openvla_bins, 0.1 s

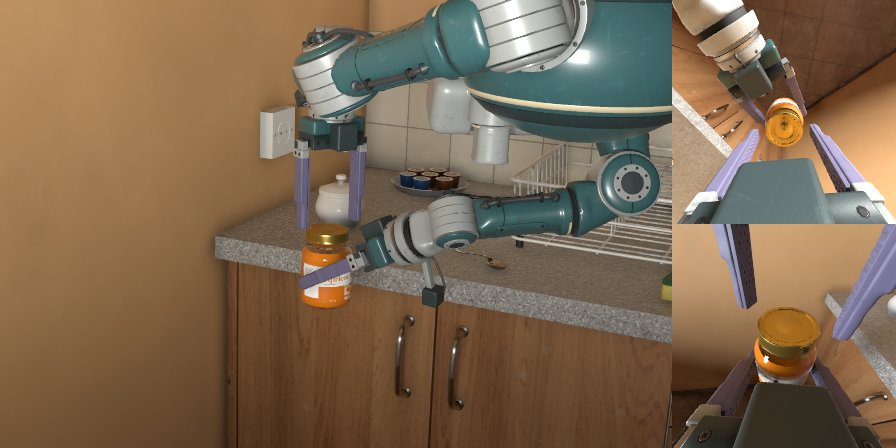R -15 70 1471, -72 32 62, 59 -20 79, 70. L -9 -12 1445, -3 96 28, -83 13 -54, 74. Camera 526, 3 -96 -28

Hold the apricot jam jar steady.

128 128 128 128 128 128 191 128 131 129 128 128 128 236
